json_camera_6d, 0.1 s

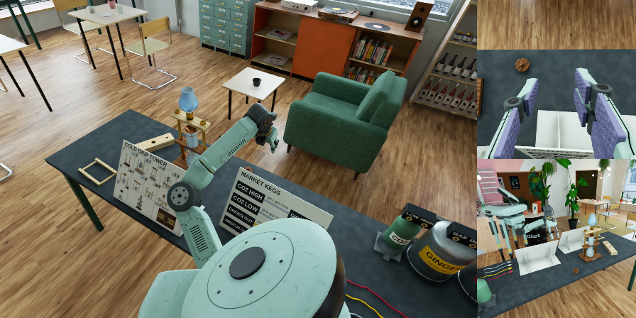R 126 -60 1100, 22 33 92, 85 39 -35, 44. Base. Camera 1073, 5 -72 -69
{"arm": {"position": [0.126, -0.060, 1.100], "rotation": [0.475, -0.858, 0.196, 0.852, 0.392, -0.349], "gripper": 0.044}, "base": [0.000, 0.000, 0.000]}

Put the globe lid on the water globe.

{"arm": {"position": [0.116, -0.060, 1.157], "rotation": [0.513, -0.842, 0.167, 0.821, 0.425, -0.381], "gripper": 0.044}, "base": [0.000, 0.000, 0.000]}
